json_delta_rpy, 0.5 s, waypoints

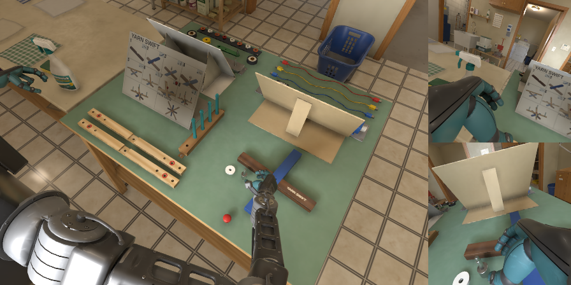R 528 -416 869, 29 64 -71, 88 -46 -6, 38, tips 15 21 125, 24 74 125, 6 74 126, -10 40 66. L 416 461 1032, 39 -67 -64, -87 -50 -1, 52, tips 15 -13 125, 24 -80 126, 6 -80 125, -10 -40 66. Base. Camera 60 -511 1751, 50 28 -82, 48 -87 0

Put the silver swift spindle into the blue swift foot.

{"right": {"position": {"x": -2.1, "y": 5.4, "z": -1.1}, "rotation": {"roll": 1.6, "pitch": -3.5, "yaw": 6.6}, "thumb": {"thumb_x": 0.1, "thumb_y": -0.3, "thumb_z": 0.0}, "index": {"index_x": 0.0, "index_y": 0.1, "index_z": 0.0}, "middle": {"middle_x": 0.0, "middle_y": 0.2, "middle_z": 0.1}, "ring": {"ring_x": 0.0, "ring_y": 0.0, "ring_z": 0.1}}, "left": {"position": {"x": -0.2, "y": 0.1, "z": 0.0}, "thumb": {"thumb_x": 0.2, "thumb_y": -0.2, "thumb_z": 0.0}, "index": {"index_x": 0.0, "index_y": 0.2, "index_z": 0.0}, "middle": {"middle_x": 0.0, "middle_y": 0.4, "middle_z": 0.1}, "ring": {"ring_x": 0.0, "ring_y": 0.0, "ring_z": 0.1}}}
